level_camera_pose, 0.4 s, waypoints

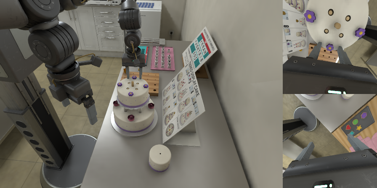R -182 365 341, 0 100 0, 82 0 -57, 110. L -37 521 732, 0 100 0, -100 0 5, 53. Base. Camera 1579, 0 66 75, 100 0 0
R454591335500600500582500443110 L491630433500600500400500505053 B500500500

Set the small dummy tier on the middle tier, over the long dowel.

R459596336503600503575500434110 L490624435
